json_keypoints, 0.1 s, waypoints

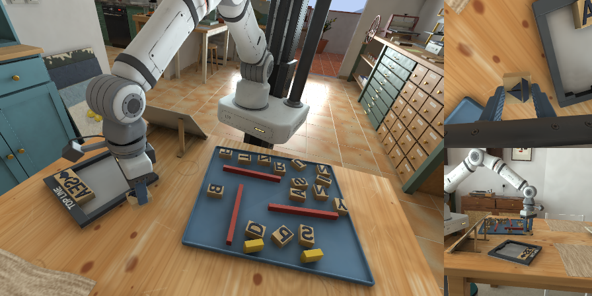R 695 65 83, 0 0 -100, -29 -96 0, 41. Base. Camera 865 386 460, -68 -43 -59, -58 81 8
{"arm": {"points": [694.8, 64.5, 202.6, 704.2, 93.8, 82.7, 686.4, 35.8, 82.5]}, "base": [0.0, 0.0, 0.000]}

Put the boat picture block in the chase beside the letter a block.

{"arm": {"points": [738.6, -8.5, 200.5, 763.0, 1.2, 80.7, 715.9, -17.9, 80.4]}, "base": [-0.1, 0.0, 0.000]}
